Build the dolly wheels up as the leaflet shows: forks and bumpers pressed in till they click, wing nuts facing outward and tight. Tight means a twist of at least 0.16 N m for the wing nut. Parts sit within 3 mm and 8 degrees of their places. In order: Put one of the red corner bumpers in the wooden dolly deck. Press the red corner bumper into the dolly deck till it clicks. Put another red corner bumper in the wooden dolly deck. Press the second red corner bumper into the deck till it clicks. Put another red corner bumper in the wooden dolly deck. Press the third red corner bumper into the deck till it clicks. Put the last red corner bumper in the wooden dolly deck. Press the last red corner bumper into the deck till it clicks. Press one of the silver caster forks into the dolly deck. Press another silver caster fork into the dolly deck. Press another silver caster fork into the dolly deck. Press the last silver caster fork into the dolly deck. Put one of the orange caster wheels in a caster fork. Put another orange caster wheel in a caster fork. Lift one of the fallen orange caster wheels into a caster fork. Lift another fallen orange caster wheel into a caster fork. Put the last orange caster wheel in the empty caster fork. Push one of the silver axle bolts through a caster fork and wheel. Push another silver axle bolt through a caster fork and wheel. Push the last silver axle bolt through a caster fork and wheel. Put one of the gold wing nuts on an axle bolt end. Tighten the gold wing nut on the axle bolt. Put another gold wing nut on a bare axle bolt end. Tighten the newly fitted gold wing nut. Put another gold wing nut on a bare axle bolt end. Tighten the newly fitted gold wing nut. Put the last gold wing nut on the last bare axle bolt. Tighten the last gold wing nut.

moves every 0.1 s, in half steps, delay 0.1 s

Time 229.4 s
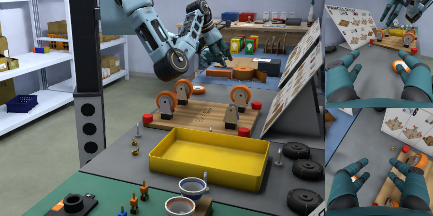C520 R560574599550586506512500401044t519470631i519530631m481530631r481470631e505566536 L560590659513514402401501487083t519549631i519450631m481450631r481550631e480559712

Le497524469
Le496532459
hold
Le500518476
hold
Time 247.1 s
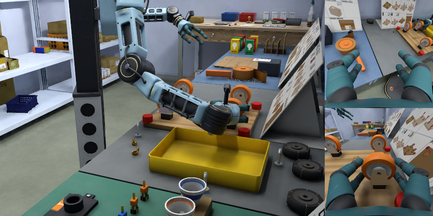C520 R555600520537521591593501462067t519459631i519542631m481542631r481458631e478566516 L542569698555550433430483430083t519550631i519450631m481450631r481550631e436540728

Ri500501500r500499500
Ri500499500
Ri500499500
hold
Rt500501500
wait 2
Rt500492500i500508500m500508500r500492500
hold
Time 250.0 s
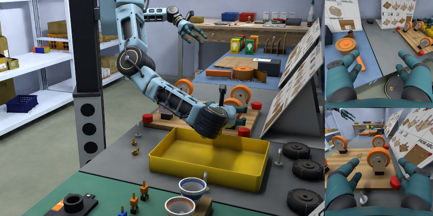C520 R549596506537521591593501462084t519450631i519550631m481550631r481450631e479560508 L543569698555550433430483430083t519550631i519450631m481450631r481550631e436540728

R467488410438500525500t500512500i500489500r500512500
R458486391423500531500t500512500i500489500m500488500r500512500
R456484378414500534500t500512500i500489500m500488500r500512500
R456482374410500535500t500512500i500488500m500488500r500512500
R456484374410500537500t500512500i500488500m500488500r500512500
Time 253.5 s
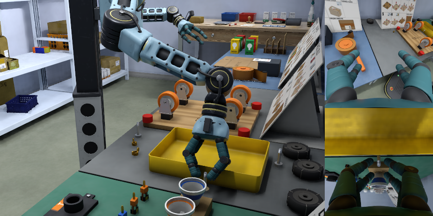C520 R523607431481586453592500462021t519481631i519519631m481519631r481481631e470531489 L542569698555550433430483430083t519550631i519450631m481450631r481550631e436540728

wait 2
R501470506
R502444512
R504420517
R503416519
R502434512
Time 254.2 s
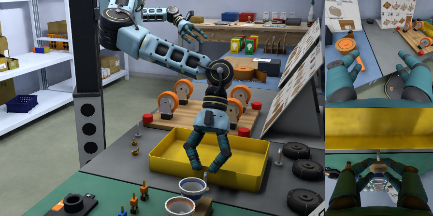C520 R523601433481587453592499462021t519481631i519519631m481519631r481481631e467530489 L543569698555550433430483430083t519550631i519450631m481450631r481550631e436540728

R501460508
hold
hold
hold
hold
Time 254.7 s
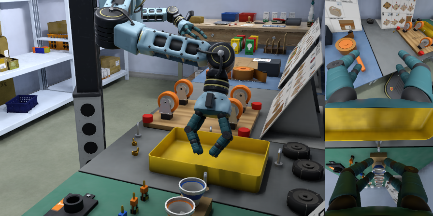C520 R524593434481586453592500462021t519481631i519519631m481519631r481481631e465530489 L542569698555550433430483430083t519550631i519450631m481450631r481550631e436540728

hold
R495528493502498500500
R494558485
R492574483
R492572483
R494552489
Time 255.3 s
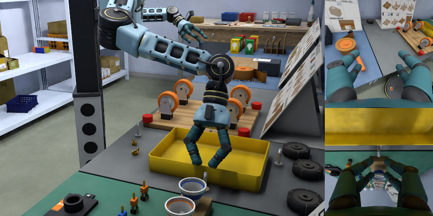C520 R523601432481587454593501462021t519481631i519519631m481519631r481481631e467530489 L542569698555550433430483430083t519550631i519450631m481450631r481550631e436540728

R495534493
R496518497
hold
hold
hold
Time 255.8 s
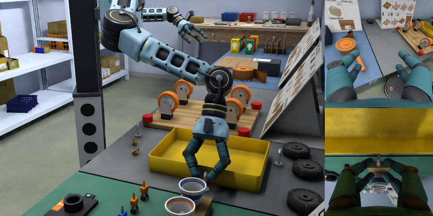C520 R523607431481587454593500463021t519481631i519519631m481519631r481481631e470532489 L542569698555550433430483430083t519550631i519450631m481450631r481550631e436540728

hold
R501472506
R502444512
R506420517
R503414519
R504434515
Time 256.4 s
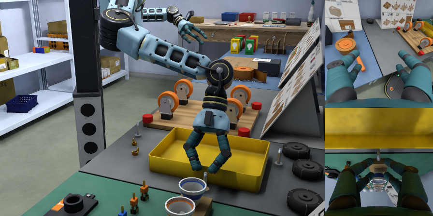C520 R523601432482587454593500463021t519481631i519519631m481519631r481481631e467531489 L543569698555550433430483430083t519550631i519450631m481450631r481550631e436540728

R501460508
hold
hold
hold
hold
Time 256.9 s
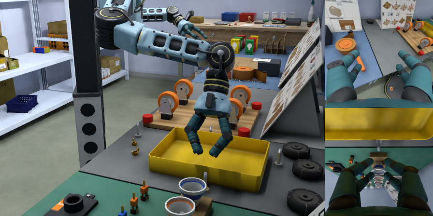C520 R524593434481587454593500463021t519481631i519519631m481519631r481481631e465530489 L542569698555550433430483430083t519550631i519450631m481450631r481550631e436540728

hold
R497530495
R494558489e516500498
R492576485
R492572485
R494554489
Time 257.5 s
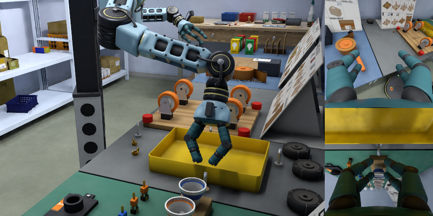C520 R523601432481587454593501462021t519481631i519519631m481519631r481481631e468530489 L542569698555550433430483430083t519550631i519450631m481450631r481550631e436540728

R495534493
hold
R498506500
hold
hold
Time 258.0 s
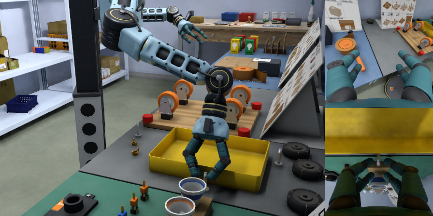C520 R523607431481587454593500462021t519481631i519519631m481519631r481481631e470531489 L542569698555550433430483430083t519550631i519450631m481450631r481550631e436540728

hold
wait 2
R501472508
R502444512
R504420517
R504414517
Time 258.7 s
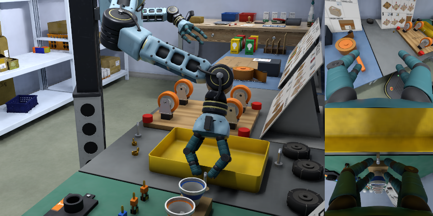C520 R523602432482587454593500463021t519481631i519519631m481519631r481481631e467530489 L543569698555550433430483430083t519550631i519450631m481450631r481550631e436540728

R502434512
hold
hold
hold
R498498502
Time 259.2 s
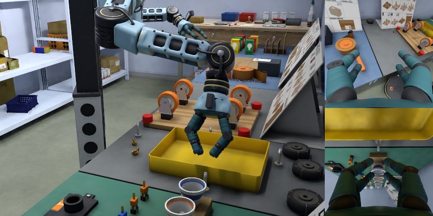C520 R524593434482587454593500463021t519481631i519519631m481519631r481481631e465529489 L542569698555550433430483430083t519550631i519450631m481450631r481550631e436540728

hold
hold
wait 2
R497530495498500500500
R493558491e516500498
R492574489
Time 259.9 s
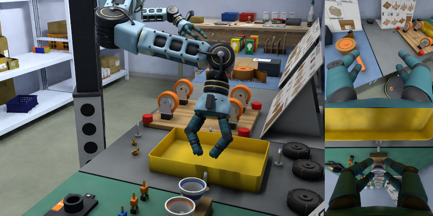C520 R524596433481586453593500462021t519481631i519519631m481519631r481481631e466529489 L542569698555550433430483430083t519550631i519450631m481450631r481550631e436540728

R492572487
R493554491
R495534493
R496516497
R498506500
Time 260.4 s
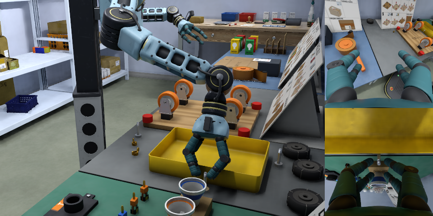C520 R523606431481586453593500462021t519481631i519519631m481519631r481481631e469530489 L543569698555550433430483430083t519550631i519450631m481450631r481550631e436540728

hold
hold
hold
Rt500505500i500496500m500496500r500504500
hold
Rt500505500i500495500m500496500r500504500
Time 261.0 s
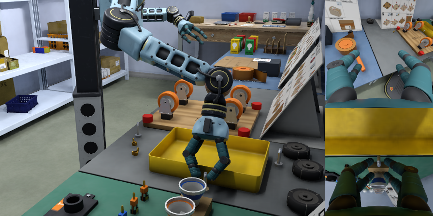C520 R523607431481586453593500463016t519484631i519517631m481517631r481483631e470530489 L542569698555550433430483430083t519550631i519450631m481450631r481550631e436540728

Rt500505500i500495500m500496500r500504500
Rt500505500i500496500m500496500r500504500
Rt500505500i500495500m500496500r500504500
Rt500505500i500495500m500496500r500504500
Ri500495500m500496500r500504500
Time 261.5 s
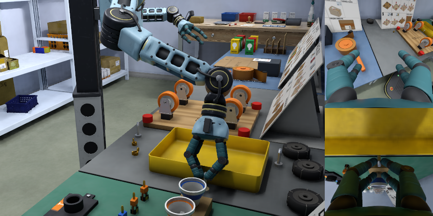C520 R523607431481586453593500463005t519490631i519512631m481512631r481488631e470530489 L542569698555550433430483430083t519550631i519450631m481450631r481550631e436540728

Rt499500500i500501500m500496500r500504500
Rm500496500r500504500
Rt500500499m500496500r500504500
Rm500496500r500504500
Rt500505498i500494498m500497498r500503498
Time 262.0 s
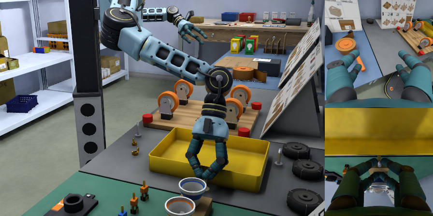C520 R523607431481586453593500463006t518490631i519512631m481508631r481493631e470530489 L542569698555550433430483430083t519550631i519450631m481450631r481550631e436540728

Ri500492497m500496497r500504497
Ri500493498m500497498r500503498
R498492500
R498484500
R498468500
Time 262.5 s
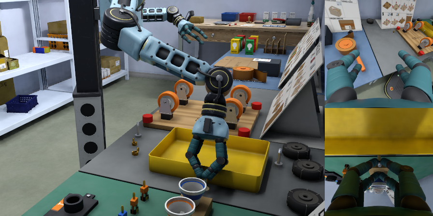C520 R523607431481586453593500463003t518492631i519511631m481507630r481494630e470530489 L542569698555550433430483430083t519550631i519450631m481450631r481550631e436540728

R493454503
R476440513
R450426523i500493497m500496498r500504498e427522517
R423408531t500505498i500492497m500495498r500505498e401550538
R404396534i500491496m500494497r500506497e395562551
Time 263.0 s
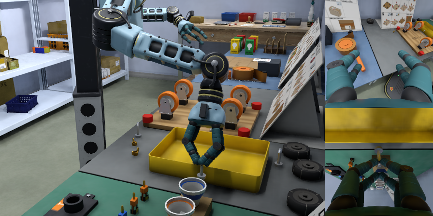C520 R519597433482587454593500463003t518492631i519511631m481507630r481494630e463530489 L543569698555550433430483430083t519550631i519450631m481450631r481550631e436540728

R406402532498504502500t500506498i500491496m500493497r500507497e413558554
R421420527i500490496m500492497r500508497e439544545
R449450517t500507497e467528529
hold
R489492504
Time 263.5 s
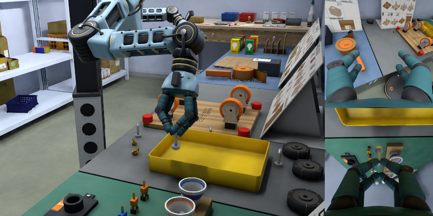C520 R505581439482586453593499462002t518492631i519511631m481506630r481494630e447541499 L542569698555550433430483430083t519550631i519450631m481450631r481550631e436540728

hold
hold
hold
B500500499
B497495492
B491487479
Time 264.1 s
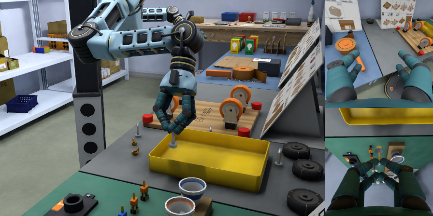C520 R504581439481586453592500462002t518492631i519511631m481506630r481494630e447541499 L543569698555550433430483430083t519550631i519450631m481450631r481550631e436540728

B484477464
B477469450
B472462438
B468458429
B466455424
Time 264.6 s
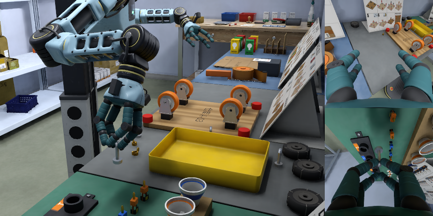C520 R466581417473586457585500447002t518492631i519511631m481506630r481494630e424541487 L546569666543550425420483443083t519550631i519450631m481450631r481550631e444540716

B465455423
B466456426
B469459432
B474464441
R501496504 B480472453
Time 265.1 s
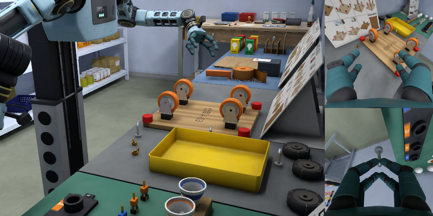C520 R400581395463586465569500427002t518492631i519511631m481506630r481494630e377541474 L542568615523550416408483465083t519550631i519450631m481450631r481550631e457540690

B486481468
B493490483
hold
Ri499489496
Ri499489496
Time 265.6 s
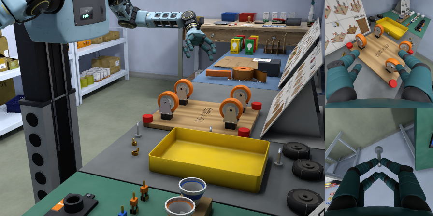C520 R379580392461586468562500422002t518492631i519511631m481506630r481494630e358541473 L538568601516550415405483472083t519550631i519450631m481450631r481550631e459540679

Ri499489495
Ri499489495
Ri499489495
Ri499490495
Ri499490496
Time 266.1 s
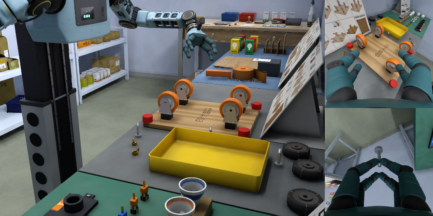C520 R379581392461586468562500422002t518492631i519510631m481506630r481494630e358541472 L538568600516550415405483472083t519550631i519450631m481450631r481550631e460540679

Ri499490496
Rt501506498i499490496
Ri499489496
Ri499489496
Ri499490495
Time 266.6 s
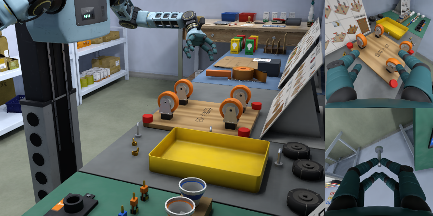C520 R380581392461586468562500422002t519492631i519510631m481506630r481494630e358541472 L538569601516550415405483472083t519550631i519450631m481450631r481550631e460540679

Ri499490495 Le499508496
Ri499490495 Le493534481
Ri499490496 Le487564464
Le486584445
Le488592433
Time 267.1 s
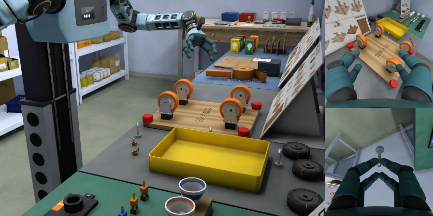C520 R380581392461586468562500422002t519492631i519510631m481506630r481494630e358541472 L538569601516550415405483472083t519550631i519450631m481450631r481550631e459543677

Le491588426
Le495566441
hold
hold
hold
